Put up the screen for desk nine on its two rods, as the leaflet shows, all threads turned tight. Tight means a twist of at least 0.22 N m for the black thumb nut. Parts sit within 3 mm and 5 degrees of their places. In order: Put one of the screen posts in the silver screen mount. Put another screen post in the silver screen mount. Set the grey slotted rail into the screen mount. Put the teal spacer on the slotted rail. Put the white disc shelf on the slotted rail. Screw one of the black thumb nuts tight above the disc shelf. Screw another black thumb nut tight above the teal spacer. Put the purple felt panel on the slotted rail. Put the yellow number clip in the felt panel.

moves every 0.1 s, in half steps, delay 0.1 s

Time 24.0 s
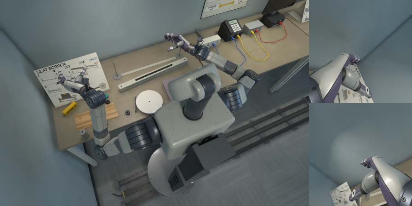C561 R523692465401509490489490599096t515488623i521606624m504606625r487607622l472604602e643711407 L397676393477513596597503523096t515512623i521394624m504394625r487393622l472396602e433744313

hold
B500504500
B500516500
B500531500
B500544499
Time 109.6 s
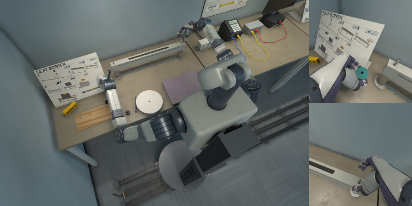C561 R557740533460590482461501592060t515509625i524584625m507584625r490540566l478539559e615705443 L416759451517574565597500474022t516480624i515429625m506455562r490457556l478458551e458741336

L528420582500504500500
L529424579
L525444566502502499500e505464564
L519466553
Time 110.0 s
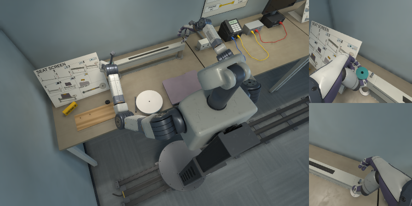C561 R557740533460590482461501592060t515509625i524584625m507584625r490540566l478539559e615705443 L422742468519574565596500472022t516479624i515429625m506455562r490457556l478458551e459734354

L510492535500502500500
L506508522
L503518507
L501518502
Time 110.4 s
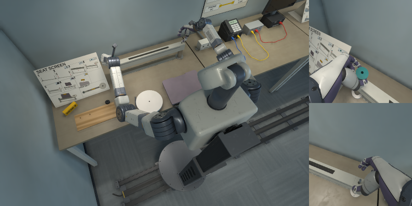C561 R557740533460590482461501592060t515509625i524584625m507584625r490540566l478539559e615705443 L425738477520573565596500471022t516479624i515429625m506455562r490457556l478458551e461730362

hold
hold
hold
L502504499502500499500
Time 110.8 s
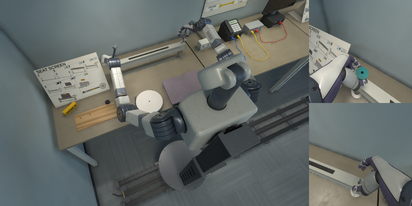C561 R557740533460590482461501592060t515509625i524584625m507584625r490540566l478539559e615705443 L425741477520573565596500471022t516479624i515429625m506455562r490457556l478458551e461731362

L501508497
L501510497501500497500
L500510500
L500510500
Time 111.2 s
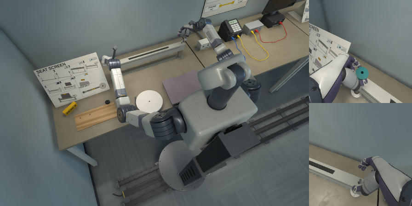C561 R557740533460590482461501592060t515509625i524584625m507584625r490540566l478539559e615705443 L425742477521572566596499471022t516479624i515429625m506455562r490457556l478458551e462732361

L500508500
L500506500
L500504500t502486497
L500506500
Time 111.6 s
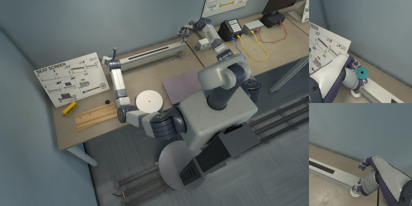C561 R557740533460590482461501592060t515509625i524584625m507584625r490540566l478539559e615705443 L425744477521572566596499471022t516479624i515429625m506455562r490457556l478458551e462732361

L500508500
L501510502
L498510505
L498508505
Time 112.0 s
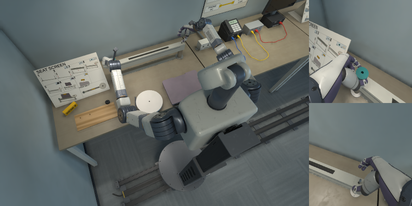C561 R557740533460590482461501592060t515509625i524584625m507584625r490540566l478539559e615705443 L425746477521572566596499471022t516479624i515429625m506455562r490457556l478458551e462732361

L499508503t502482496i502516496
L502508499t502478495i502518495
L503506496t502475494i503521494
L502504495t502479495i503519495
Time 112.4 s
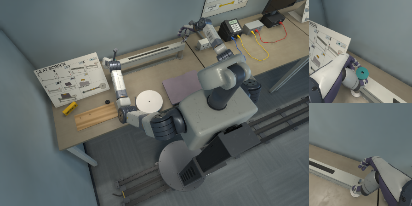C561 R557740533460590482461501592060t515509625i524584625m507584625r490540566l478539559e615705443 L425747477521572566596499471022t517479624i515430625m506455562r490457556l478458551e463733361

L501506497t501486497i502513497
L499502503
L496502502
L494502501
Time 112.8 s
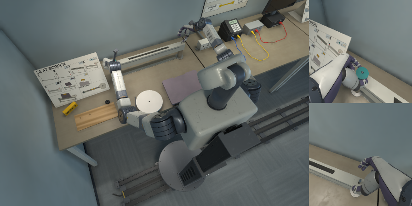C561 R557740533460590482461501592060t515509625i524584625m507584625r490540566l478539559e615705443 L425748477521572566596499471022t517479624i515429625m506455562r490457556l478458551e463733360

L498504501
L503502501
L505504502t500485497
L506504504
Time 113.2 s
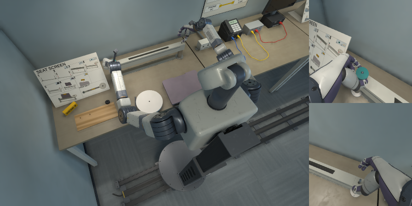C561 R557740533460590482461501592060t515509625i524584625m507584625r490540566l478539559e615705443 L425748477521572566596499471022t517480624i515429625m506455562r490457556l478458551e463733360

L501502502
L497504499t502484497i502515497
L497506499
L500510500t502485497i502514497
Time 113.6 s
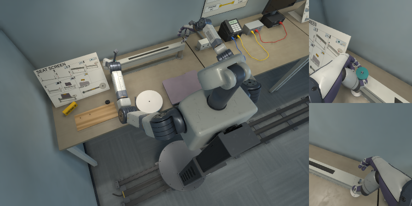C561 R557740533460590482461501592060t515509625i524584625m507584625r490540566l478539559e615705443 L425749477521572566596499471022t516479624i515429625m506455562r490457556l478458551e463733360

L500510500i501514497
L500510500
L498508501
L500508500i502515497
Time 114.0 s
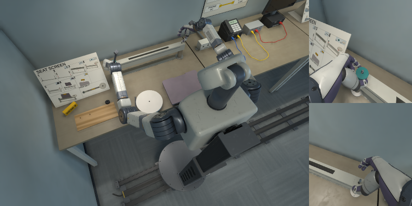C561 R557740533460590482461501592060t515509625i524584625m507584625r490540566l478539559e615705443 L425751477521572566596499471022t517479624i514429625m506455562r490457556l478458551e463734360

Lt501481496i503518496
Lt501478495i503521494
Lt501475493i503524492
Lt502472492i504526491
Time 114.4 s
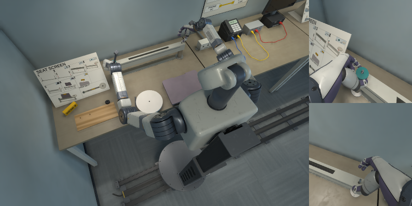C561 R557740533460590482461501592060t515509625i524584625m507584625r490540566l478539559e615705443 L425751477521572566596500471022t517479624i515430625m506455562r490457556l478458551e464734360

L500502500500500500500t502471491i505528490
hold
hold
hold
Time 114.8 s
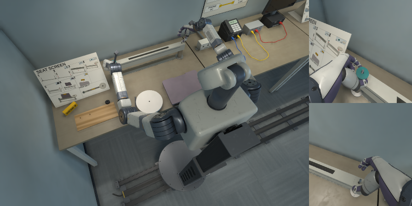C561 R557740533460590482461501592060t515509625i524584625m507584625r490540566l478539559e615705443 L425751477521572566596500471021t517479624i518430626m506455562r490457556l478458551e464734360

hold
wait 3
Lt503477494i501523493
Lt501491498i500509498
Lt500501500i500499500
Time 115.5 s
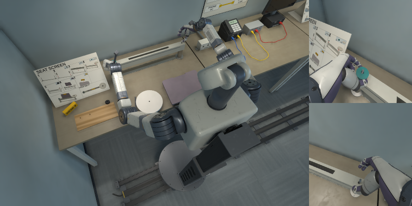C561 R557740533460590482461501592060t515509625i524584625m507584625r490540566l478539559e615705443 L425751477521572566596500471022t516479624i517430626m506455562r490457556l478458551e464734360

Lt500503500i501497500
Lt500504500i501495500
Lt500509500i500490500m500501505r500500503l500501501
Lt499506500i498492500m500502507r500502506l501502506
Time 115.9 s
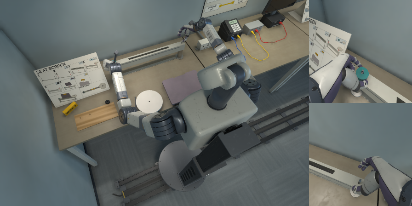C561 R557740533460590482461501592060t515509625i524584625m507584625r490540566l478539559e615705443 L425751477521572566596500471028t516483624i518425626m506455562r490457556l478458551e464734360

Lm500502508r501504505l500501504
Lt499500500i498499500m500500506r500502505l500501503
L501498497m500499505r500500503l501502503
L499496494r500499503
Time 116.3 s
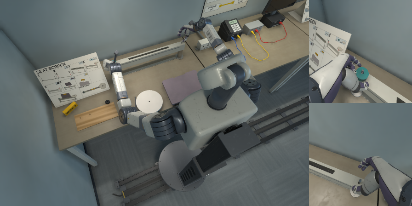C561 R557740533460590482461501592060t515509625i524584625m507584625r490540566l478539559e615705443 L425751477521572566596500471035t515488624i516419626m506457572r490460563l478460555e464734360

L494486487497500499500r500500502
L493474481r500500502l500500501
L493464477500500500500
L492464475r500500501l500499501
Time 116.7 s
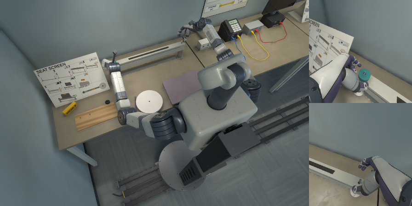C561 R557740533460590482461501592060t515509625i524584625m507584625r490540566l478539559e615705443 L424747474521573566596499471035t515488624i515419626m506456574r490459566l479462558e462734358

L492468479
L495476485l500499501
L498486492
hold
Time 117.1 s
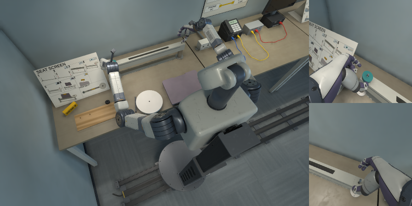C561 R557740533460590482461501592060t515509625i524584625m507584625r490540566l478539559e615705443 L423741470521573566596499471035t515488624i515419626m506456574r490459566l479461559e460734355

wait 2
Ri499501500
Rt500496501i498506501m499489496
Rt500488501i495512501m498473484
Rt500482499i494517499m499465465
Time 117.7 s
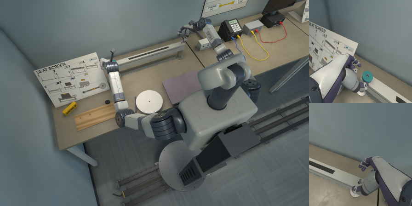C561 R557740533460590482461501592061t515507625i523589626m506577623r490540566l478539559e615705443 L423741470521573566596499471035t515488624i515419626m506456574r490459566l479461560e460734355

Rt500484498i494513498m501473456
Ri496508498
hold
Rm500499495
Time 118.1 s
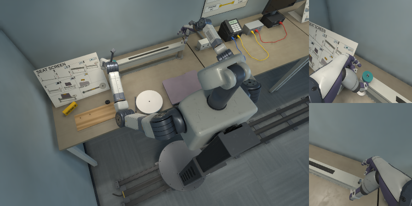C561 R557740533460590482461501592070t515489623i516604624m506544577r490540566l478539559e615705443 L423741470521573566596499471035t515488624i515419626m506456574r490459566l479461560e460734355

Rt500499500
hold
R497502495 L502502495500502500500t500512500i500488500
R493504486 L508506485498506501500t500523499i500477499
R486508467499500498500 L518516469496514502500i500479498
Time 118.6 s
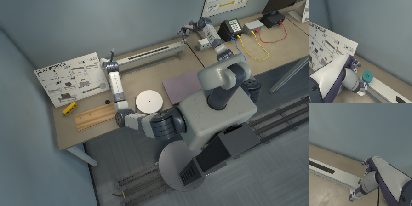C561 R557740533460590482461501592072t515488623i515605624m506543574r490540566l478539559e615706443 L423741469521573565595499470039t515490625i515416626m506456574r490459566l479461560e459734355

R477510444501500497500 L534526450495524503500t500513498
R469516422500498496500 L546534429493530503500i500497499
R459520402500498496500 L558542414491538504500e474516401
R453522389500498496500 L566548406487542506500e473506393
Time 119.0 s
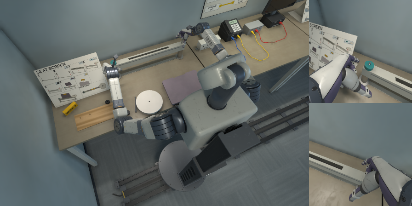C561 R553743522462591483461501592072t515488623i515605624m506543574r490540566l478539559e622715438 L430746459529575559590500456071t515512623i515395624m506456574r490459566l479461560e457738343

R453526385499498494500 L570550402486542507500
R456528386500498496500 L571548403485540510500
R460534386500498496500 L571548403485538514500
R462536385501498497500 L570548402485536516500
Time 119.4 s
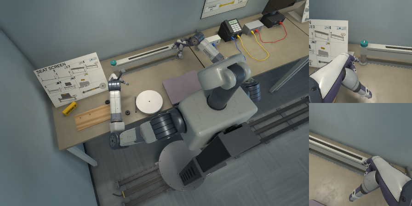C561 R543749498466592483461502592072t515488623i515605624m506543574r490540566l478539559e629727430 L445757438539583541573499432072t515512623i515395624m506456574r490459566l479461560e453739321

R465538386503498496500 L569548400487536515500
R466540388 L564546402491534513500
R463540387502500499500 L558542408494532512500
R461538388 L547536424495526509500
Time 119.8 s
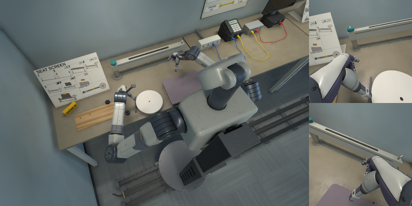C561 R536757473468593485460501592072t515488623i515605624m506543574r490540566l478539559e632736421 L460767416537590523553500415072t515512623i515395624m506456574r490459566l479461560e451734301

R458536387 L537526442496520506500
R458536391500500500500 L521516465497512504500
R455538389501500502500e478538451 L509508487499506503500
R458534396e477534453
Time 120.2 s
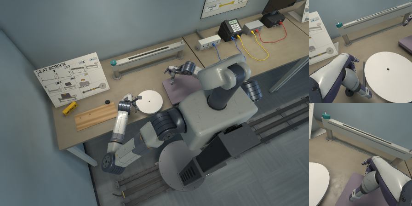C561 R527765449468594485460501592072t515488623i515605624m506543574r490540566l478539559e629746410 L468773403535592515540500408072t515512623i515395624m506456574r490459566l479461560e450729290

R461530406499500503500e475532452 L500500500
R468526420e476526456
R476518441e482518467
R484512463e488510479
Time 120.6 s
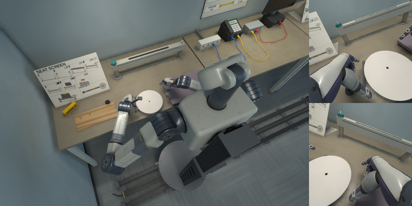C561 R519771428466593486461500592072t515488623i515605624m506543574r490540566l478539559e624752400 L468773402535593515539501408072t515512623i515395624m506456574r490459566l479461560e450729290

Re494504492
R499502498
hold
hold
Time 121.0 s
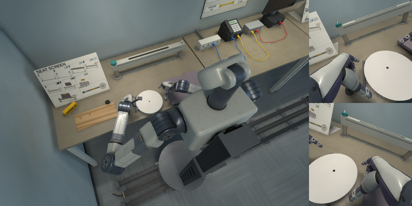C561 R517773423466593486461500592072t515488623i515605624m506543574r490540566l478539559e622754397 L468773403535593515539500408072t515512623i515395624m506456574r490459566l479461560e450729290

hold
hold
R500500500
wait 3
R500508500500502500500 L500508500
R500518500 L500520500
R502534499 L503536501
R499548498 L503546501
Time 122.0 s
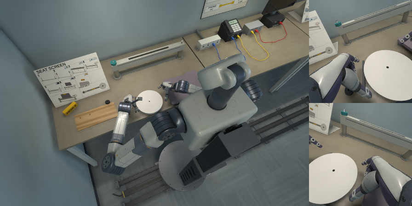C561 R517775423466593486461500592072t515488623i515605624m506543574r490540566l478539559e623754396 L468775402535593515539500408072t515512623i515395624m506456574r490459566l479461560e451729290

R494550496 L508548503
R489542496 L513542505
R483530493 L517530507
R480516490 L520516510
